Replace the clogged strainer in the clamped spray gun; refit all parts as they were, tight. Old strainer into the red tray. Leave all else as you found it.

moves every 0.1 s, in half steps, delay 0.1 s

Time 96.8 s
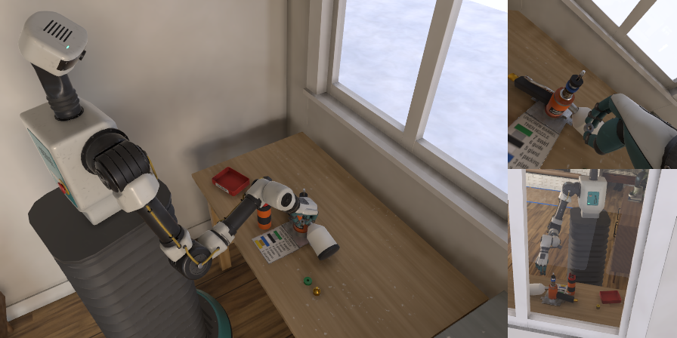C542 R527762468500600500587500550012t515533624i524560625m506559625r490542556l478542551e442725409

R489602435
R489602439
R490602446
R492594462
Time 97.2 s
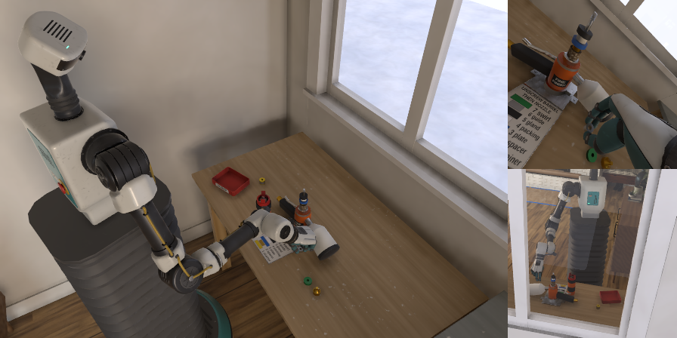C542 R525783455500600500587500550012t515533624i524560625m506559625r490542556l478542551e437724400

R495578480t501509497i499494498m500495498r499501500
R498554496t502511497i499493498
R500526502m499494498
Rt501507498i499495498m499497498
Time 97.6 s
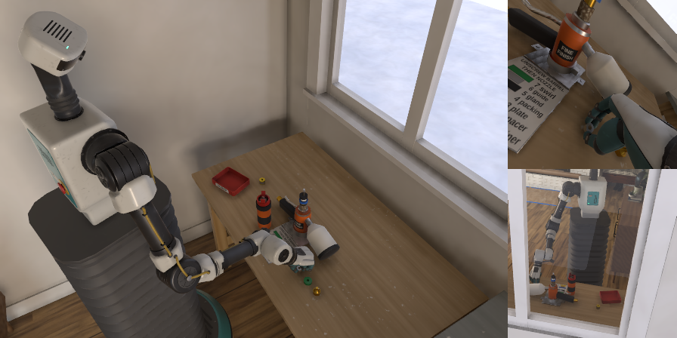C542 R524799450500600500587500550011t515533624i524559625m507559625r490543556l478542551e436725402

Rm500497499
R498498500
hold
hold
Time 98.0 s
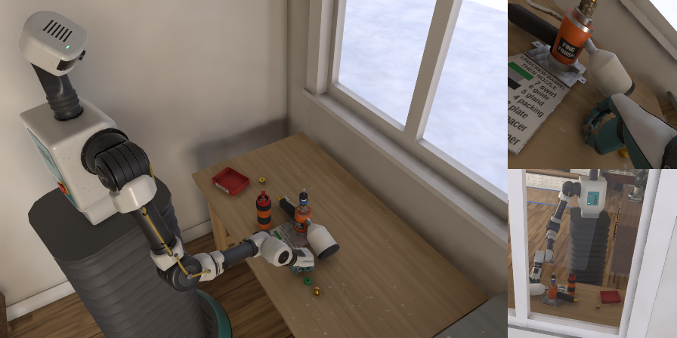C542 R524800450500600500587500550012t515532624i524559625m506559625r490543556l478542551e436725403

hold
hold
R500498502
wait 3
R498498502500498500500t500504499i500498499m500498499
R498498502500496500500t501500500i500499500m500499500
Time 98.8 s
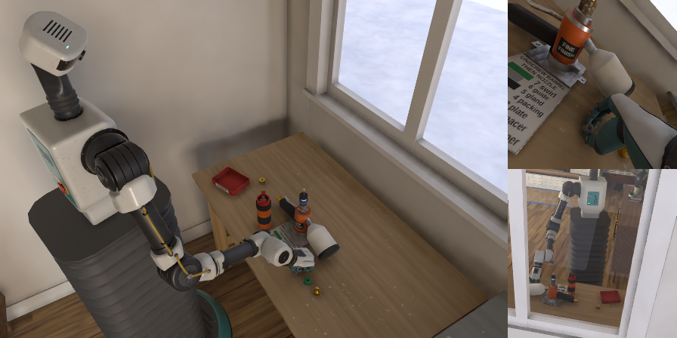C542 R524800450500600500587500550012t515532624i524559625m506559625r490543556l478542551e436725403

R498498502500494500500t500498500i500502500m500502500
R500496502500494500500t500496500i500504500m500505500
R500484500t500489500i500512500m500514500r500499502l500499501
R500464502t500485500i500515500m500515500r501497503l501497503
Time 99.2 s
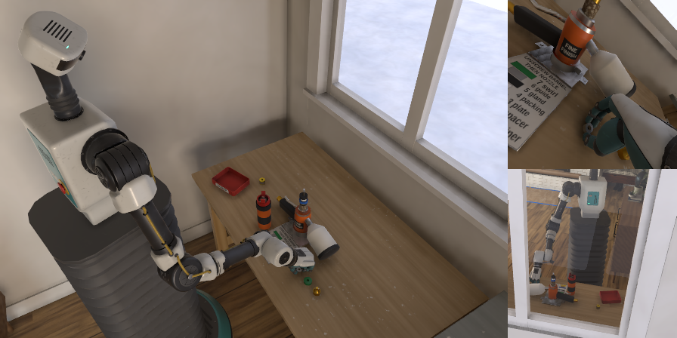C542 R524800450500600500585500553019t515529624i524563625m506563625r490543556l478542551e437725402

R499432512t500491500i500510500m500510500r500499505l501498506
R501404524t500497500r500499504l501498505
R504388538l500500502
R506388548500502500500r500500502l500500502
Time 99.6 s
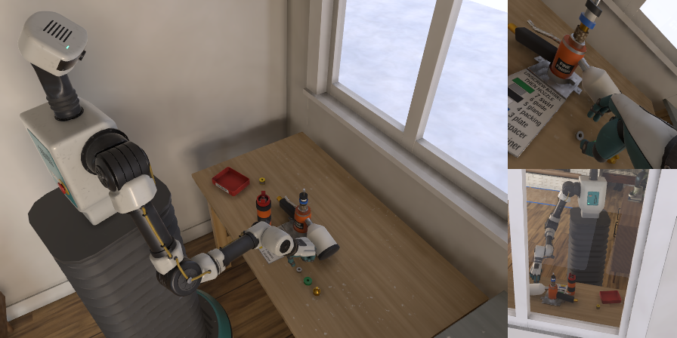C542 R525786453500600500585500553042t515518624i524575625m506575625r490541561l478539556e437724398

R507390560r500500502
R509394566500502500500r500500502
R509398570500502500500r500500502l501500502
R509400572r500500502
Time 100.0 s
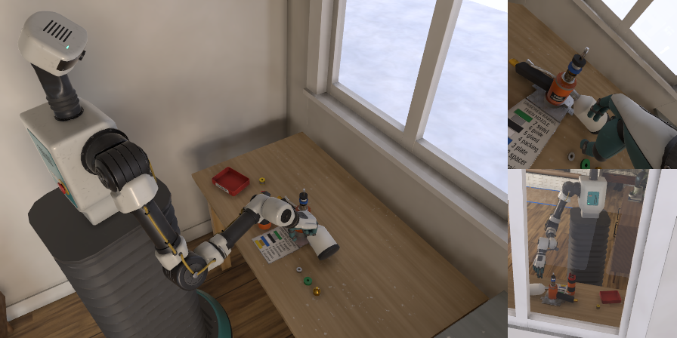C542 R526765464500600500585499552042t515518624i524575625m506575625r490541564l478539558e441724402

R509402576500502500500r500500502
R511406579
R510412585500502500500
R510420587
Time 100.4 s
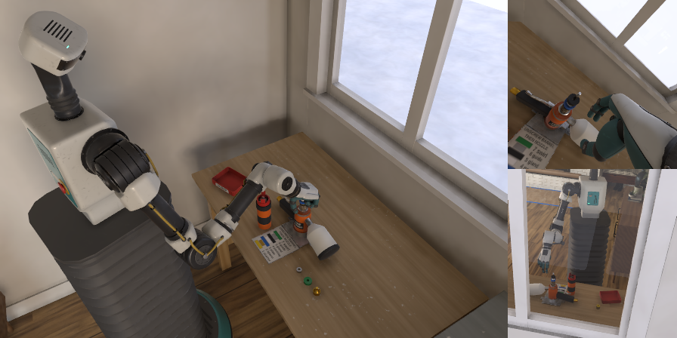C542 R529747479500600501586499551042t515518624i524575625m506575625r490541566l479539559e446724419

R509448580
R509480568498502500500
R504524542
R501554518
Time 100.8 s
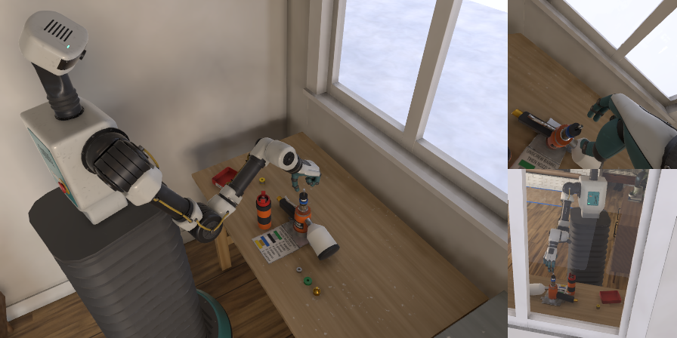C542 R531739494500600500587500550042t515518624i524575625m506575625r490541566l479539560e449721439

R498566502
R496558500502500500500
R496538500
hold
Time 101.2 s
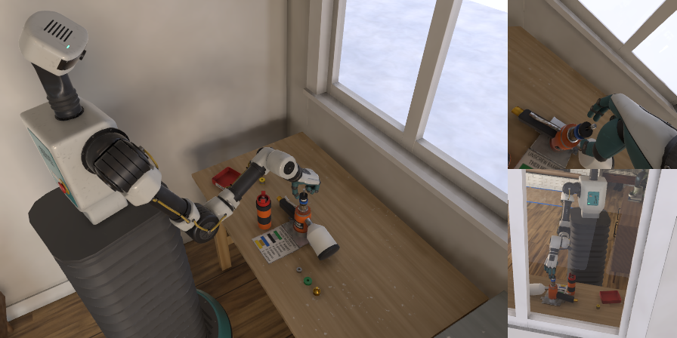C542 R531751495500600500587500550042t515518624i524575625m506575625r490541566l479539560e446722440

R498500502
hold
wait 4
R496496498
hold
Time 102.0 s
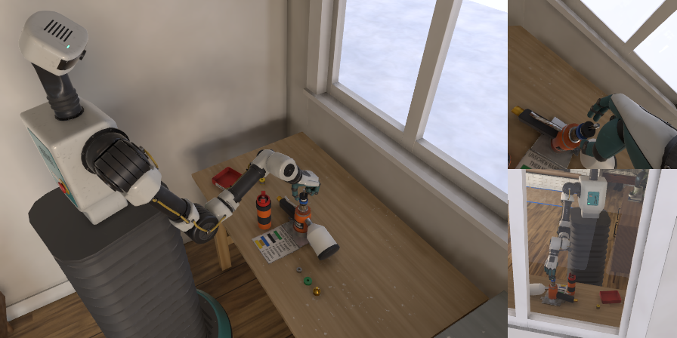C542 R531752495500600500587500550042t515518624i524575625m506575625r490541566l479539560e446722440

hold
hold
Rt500505500i500495500m500494500
Rt500511500i500489500m500488500
Rt500508500i500492500m500492500
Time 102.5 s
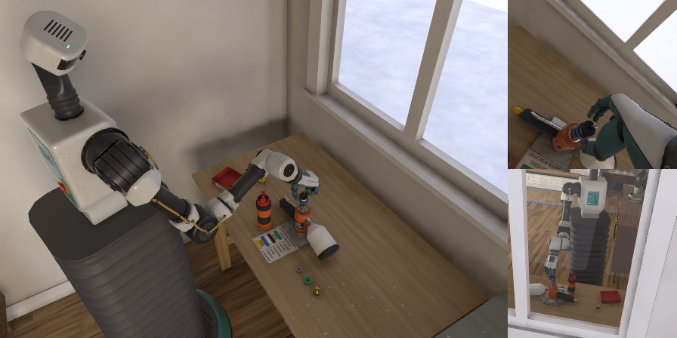C542 R531752495500600500587500550036t515521624i524572625m506572625r490541566l479539560e445722440

Ri499499500m500499500
Rt500508498i499497499m500497498r500500497l500500498
Rt501514497i499494499m500495498
Rt501510498i499495499r500500497l501500497
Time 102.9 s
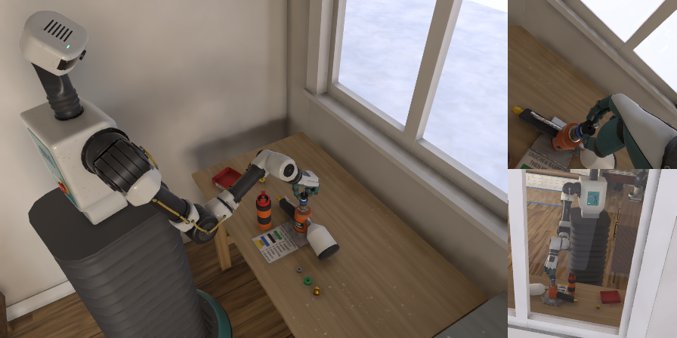C542 R531752495500600500587500550023t515528624i523567625m506566624r490541564l479539558e445722440

R498492500t501510498i499494499r500500497
R498486500t501511497m499495498l501501498
R498472500i500493498r500500497l500500498
R496458500t501512497m500494499l500500498
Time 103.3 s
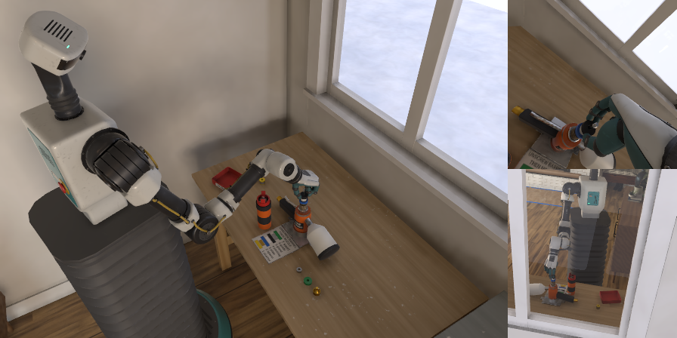C542 R531751495500600500587500550022t515529624i523566625m506565624r490541561l479540556e446722440

R498442500i499493498r500501497l500500498
R496430498l500501498
R493428486t501513497r500501498l500501498
R483442467i499493498r500501498l500501498
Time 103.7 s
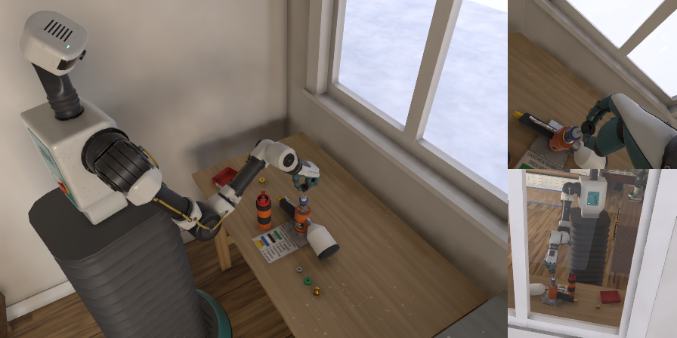C542 R531740495500600500587500550022t515529624i524566625m506565625r490541558l479540553e448721441

R475482441
R468526419
R466562412t501513496r499501499l500501499
R467580421
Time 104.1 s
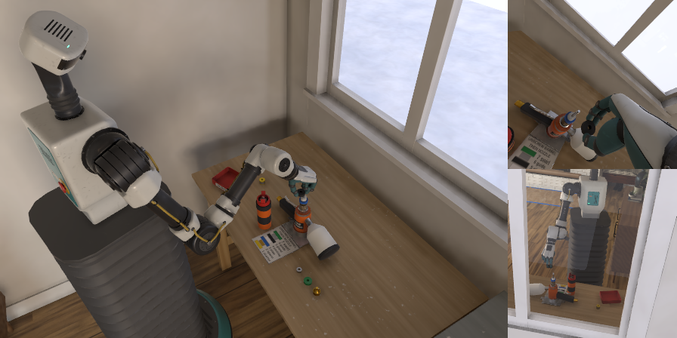C542 R526739482500600500587500550021t515529624i524566625m506565625r490542556l478541551e447723430

R471592433
R475600441
R480606449
R484610457
